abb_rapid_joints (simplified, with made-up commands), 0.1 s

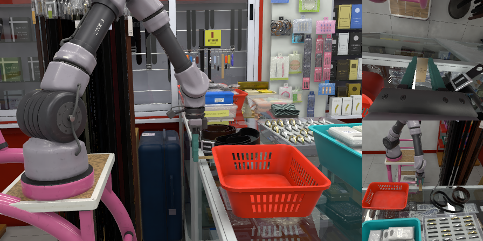R joints -54 33 -22 121 15 35 5, 603 189 26, 0 0 -100, -1 100 0, 30. Camera 496 -1013 419, 5 98 -22, 100 -6 -2
MoveAbsJ [-54.4,33.0,-21.9,120.8,14.9,35.2,5.2], v10, fine, tool0;
g_MoveTo 29.6;

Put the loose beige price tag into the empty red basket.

MoveAbsJ [-53.0,31.2,-23.3,119.5,11.9,38.8,3.6], v200, fine, tool0;
g_MoveTo 28.0;
